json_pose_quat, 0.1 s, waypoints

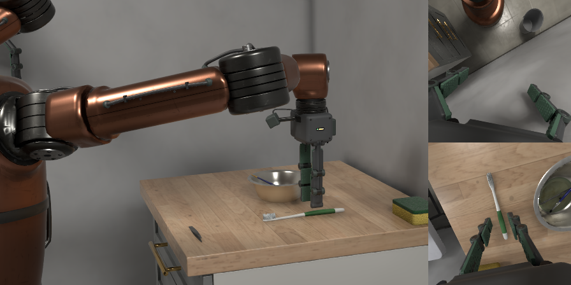R 555 -542 49, 0 0 -100, 69 73 0, 42. L 516 348 276, 0 0 -100, 0 100 0, 138. Camera -804 -1121 480, 84 50 -21, 51 -86 -4
{"right": {"position": [0.555, -0.542, 0.049], "rotation": [0.002, -0.370, -0.929, 0.001], "gripper": 0.042}, "left": {"position": [0.516, 0.348, 0.276], "rotation": [0.001, 0.000, -1.000, -0.001], "gripper": 0.138}}

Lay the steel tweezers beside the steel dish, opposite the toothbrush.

{"right": {"position": [0.506, -0.495, 0.075], "rotation": [0.074, -0.172, -0.982, -0.011]}, "left": {"position": [0.516, 0.349, 0.275]}}
